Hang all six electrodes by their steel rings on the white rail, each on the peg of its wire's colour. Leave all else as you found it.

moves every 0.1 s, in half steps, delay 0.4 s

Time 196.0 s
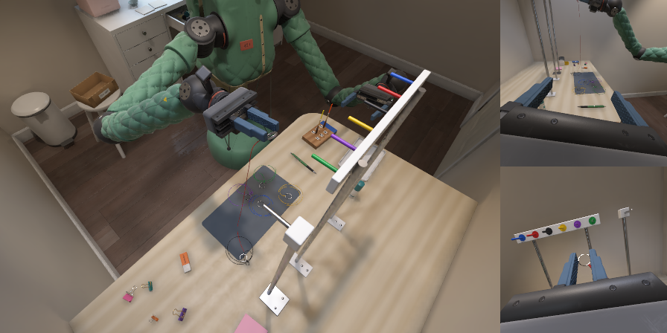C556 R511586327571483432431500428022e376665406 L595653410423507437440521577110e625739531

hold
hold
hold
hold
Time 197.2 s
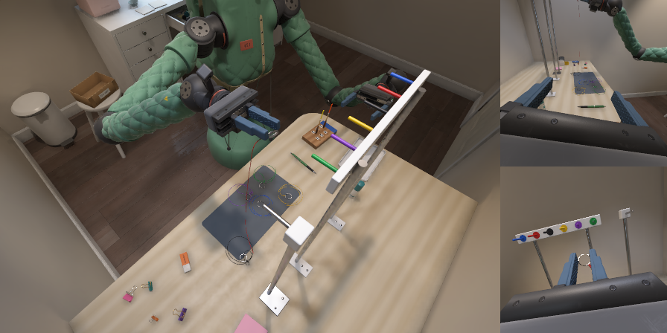C556 R512584328571482432431500428022e378666405 L595653410423507437440521577110e625739532

R592454544487500485500e634542467
R592456534485498486500e633542475 L500496503
R574468514488498489500e610534485
R552482499492500491500e583528493
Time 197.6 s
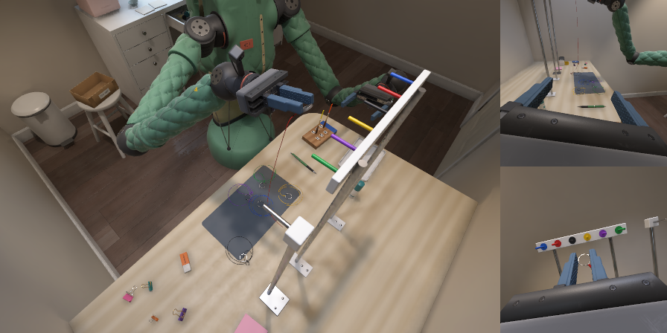C556 R529577338569470434431500428022e399674397 L595653410423507437440521577110e625739532

R526490496495500494500e547518498 L498496504
Re520514501
hold
hold
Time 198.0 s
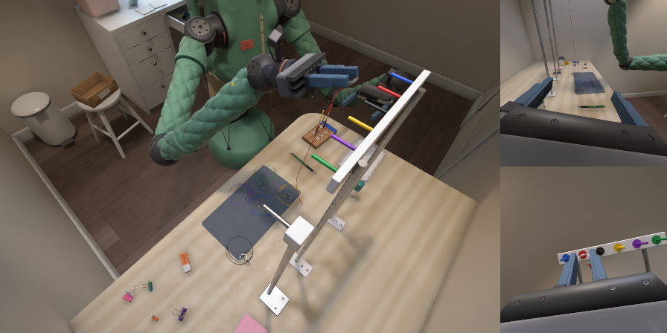C556 R548569344566458438432500427022e425680391 L595653410423507437440521577110e625739531

R503496503
hold
hold
R509496495 L501496504
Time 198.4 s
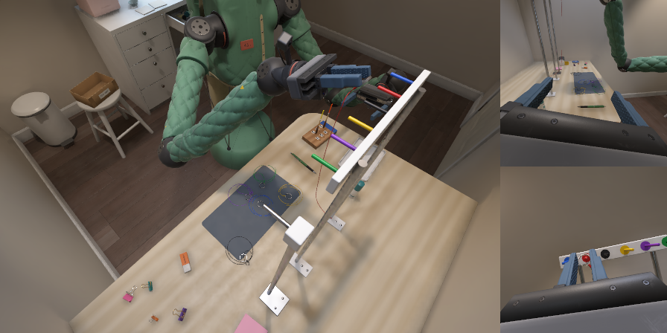C556 R551568343565454439432500427022e430682391 L595653410423507437440521577110e625739532

R518496487
R524498484
R522496483 L501498501
R522494483
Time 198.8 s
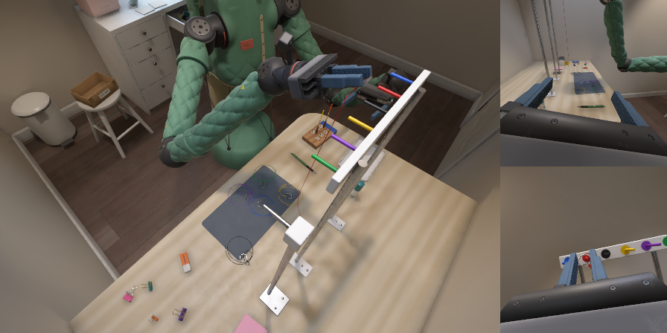C556 R552568343565455439432500427022e430682391 L595653410423507437440521577110e625739532

R521496484
R518502487
R516504488500500500515
R512502495
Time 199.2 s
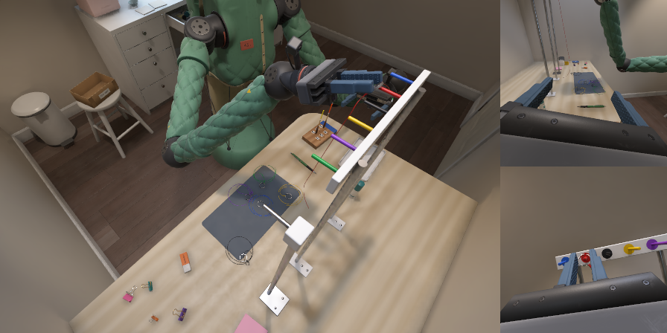C556 R556568339565455439432500427022e434682390 L595653410423507437440521577110e625739532

L500496503
hold
R498496504
L500498503
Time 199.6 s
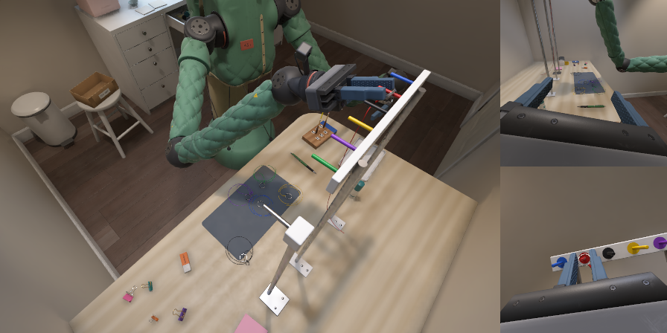C556 R560569335565455439431500427022e438681390 L595653410423507437440521577110e625739532

hold
hold
hold
hold
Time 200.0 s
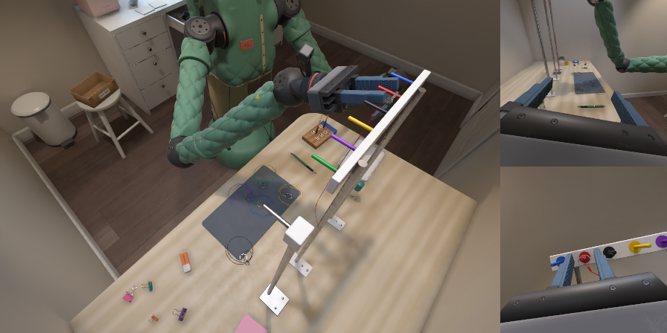C556 R561569335565455439432500427037e438681390 L595653410423507437440521577110e625739532

hold
hold
hold
hold
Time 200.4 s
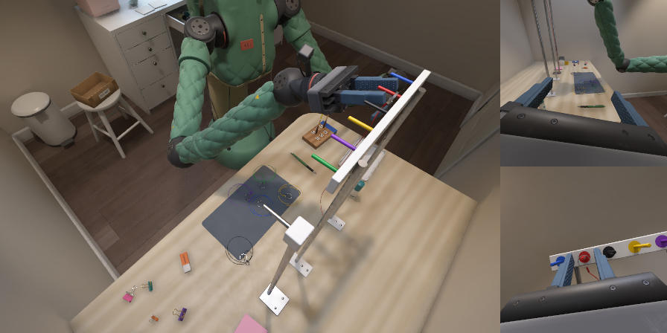C556 R561569335565455439432500427037e438681390 L595653410423507437440521577110e625739532

hold
hold
hold
hold
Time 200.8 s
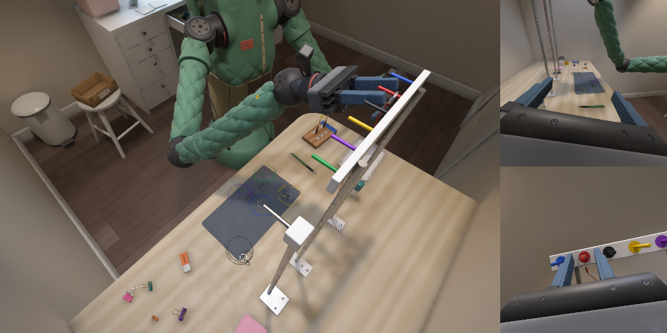C556 R561569335565455439432500427037e438681390 L595653410423507437440521577110e625739532

hold
hold
hold
hold
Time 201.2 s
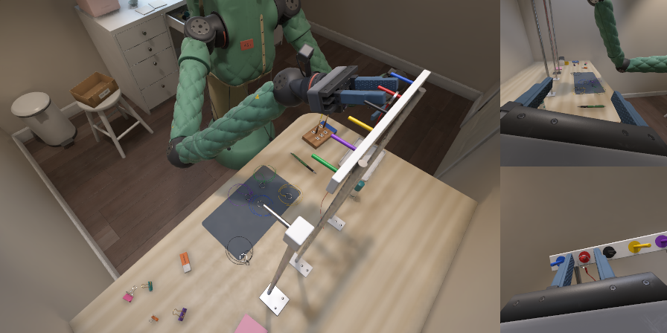C556 R561569335565455439432500427037e438681390 L595653410423507437440521577110e625739532

hold
hold
hold
hold
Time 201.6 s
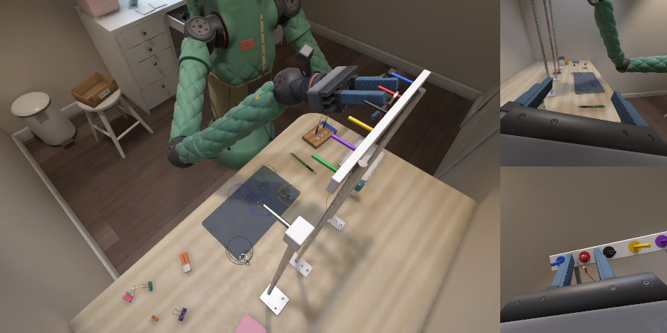C556 R561569335565455439432500427037e438681390 L595653410423507437440521577110e625739532

hold
hold
hold
hold
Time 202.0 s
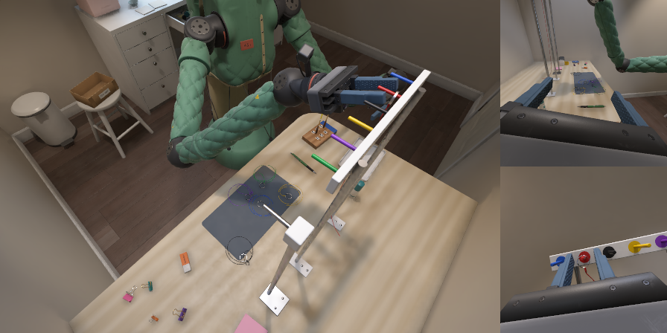C556 R561569335565455439432500427037e438681390 L595653410423507437440521577110e625739532

hold
hold
hold
hold
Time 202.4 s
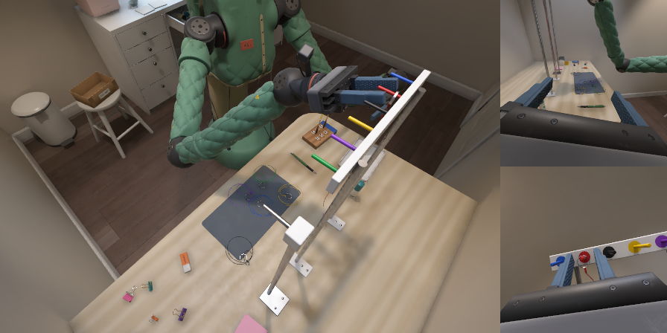C556 R561569335565455439432500427037e438681390 L595653410423507437440521577110e625739532

hold
hold
hold
hold
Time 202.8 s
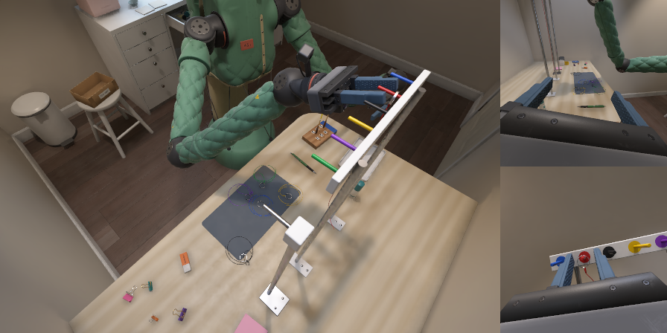C556 R561569335565455439432500427037e438681390 L595653410423507437440521577110e625739532

hold
hold
hold
hold
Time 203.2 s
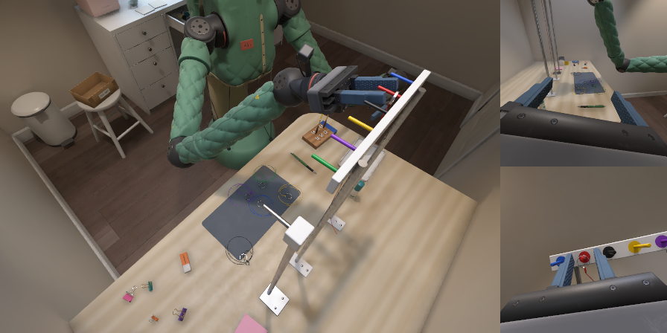C556 R561569335565455439432500427037e438681390 L595653410423507437440521577110e625739532

hold
hold
hold
R480504520503500503500
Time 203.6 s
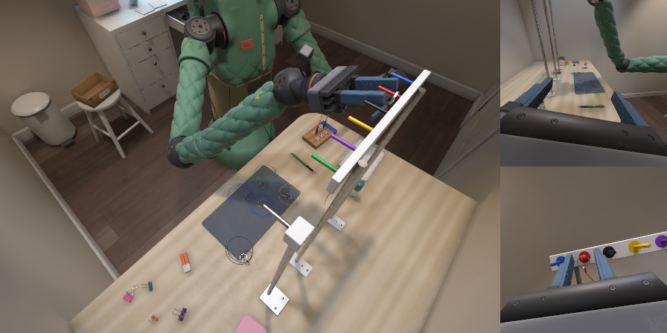C556 R561569335565455439432500427037e438681390 L595653410423507437440521577110e625739532

R458518537507500507500
R442544543513502512500e420510512
R440570540517502517500e407512519
R447590531519500518500e401512524
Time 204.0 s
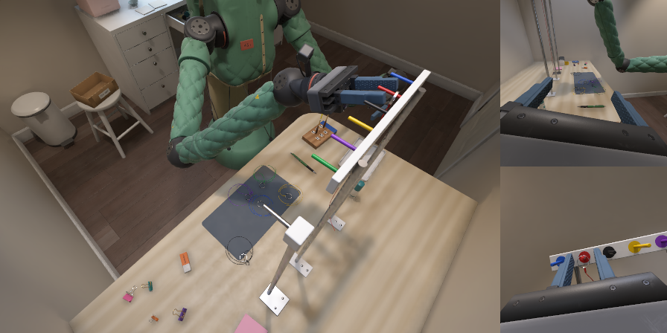C556 R561569335565455439432500427037e438681390 L595653410423507437440521577110e625739532

R455598519519500518500e408510526
R460606512519502521500e415510528
R464606508517502519500
R466606507519502518500
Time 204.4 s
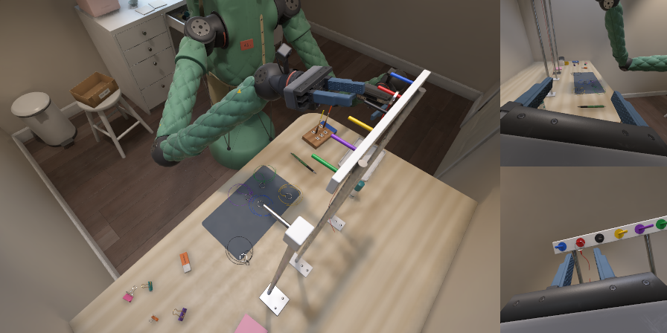C556 R549579342568466435431501428037e420682393 L595653410423507437440521577110e625739532

R466608507519502518500
R467608505519500518500e434502532
R466610504520500520500e442498531
R466610504520502520500
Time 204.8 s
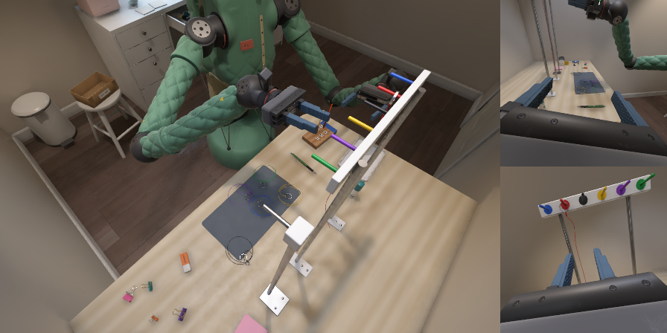C556 R540603345570485431430501429037e400683399 L595653410423507437440521577110e625739531

R466610507520502520500
R466608507519500518500
R464606505517500519500
R464610505519502521500
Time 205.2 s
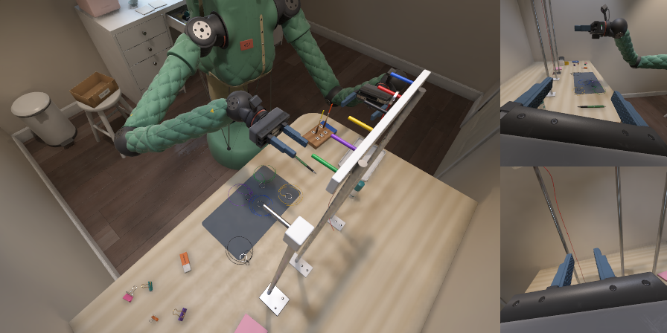C556 R532627345571504429429501429037e384683406 L595653410423507437440521577110e625739532

R463610506520502520500
R463608506519502518500e470496521
R463608506519502518500e481502517
R464608508520502520500
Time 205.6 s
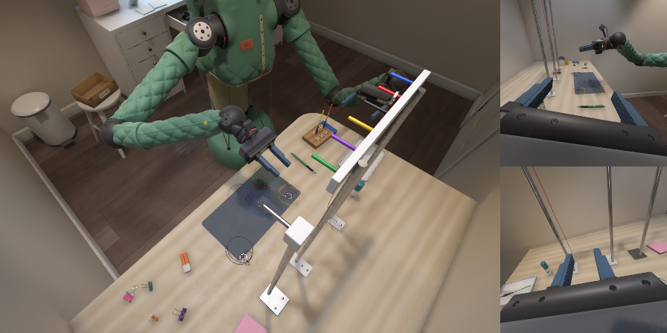C556 R524651346568524431428501430037e371679412 L595653410423507437440521577110e625739532

R466602507519500518500
R473580506513500515500
R480554504508500509500
R490528504
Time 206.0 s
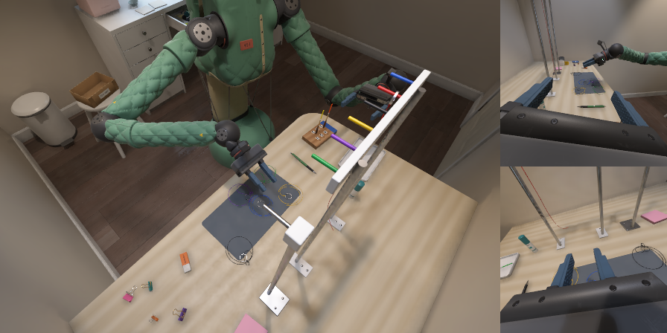C556 R516676347562542434427501431037e363676418 L595653410423507437440521577110e625739532

hold
R500496503
hold
R501498501
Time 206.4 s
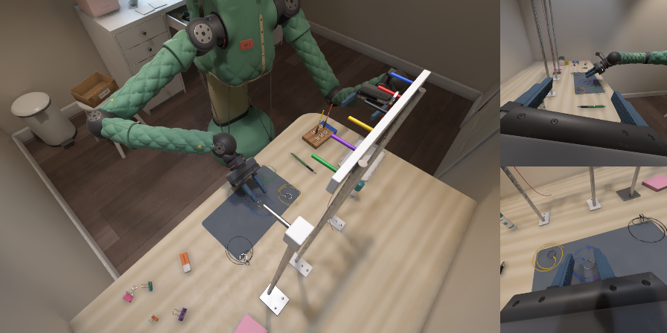C556 R510695347557555439427500432037e359675420 L595653410423507437440521577110e625739532

R506510498
R507524493
R507528493
R507524496
R506520500
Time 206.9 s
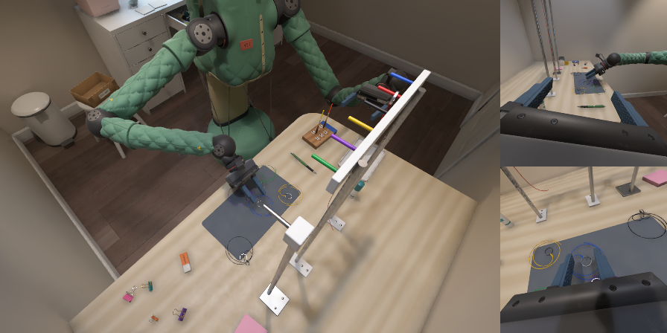C556 R510696347557556439427500432037e359675421 L595653410423507437440521577110e625739532

R503514500
R501506501
hold
R500496503
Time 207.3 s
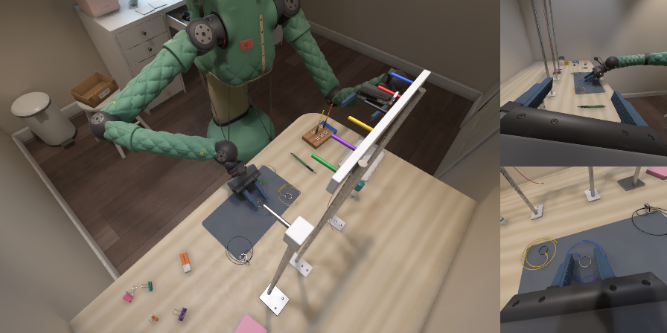C556 R511702346557556440427500432037e361678420 L595653410423507437440521577110e625739532

R500496503501500501462
hold
hold
hold
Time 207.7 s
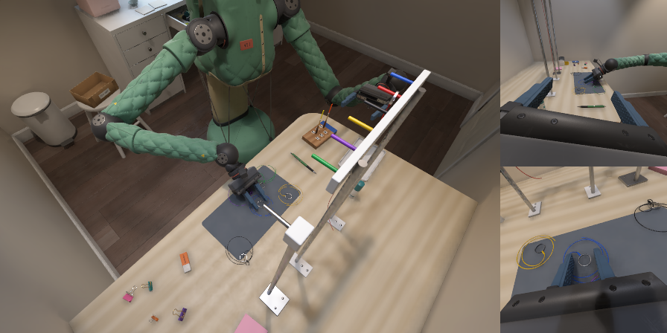C556 R512705345557556439427500432037e361679420 L595653410423507437440521577110e625739532

hold
hold
R501468501495500497500
R501434501492498494500
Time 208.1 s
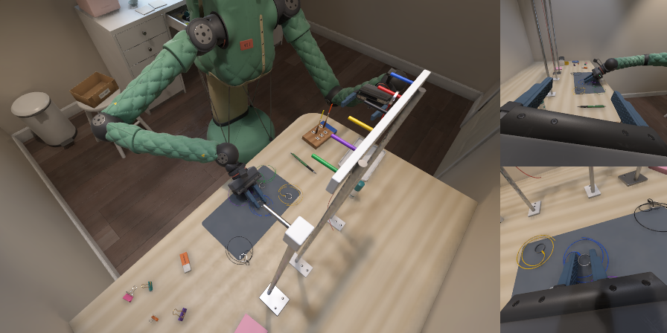C556 R512705345556556440427500432022e361679420 L595653410423507437440521577110e625739532

R505404503488496492500
R511386503482494489500
R515384502481492488500
R520382501480492486500
R522380504480492486500
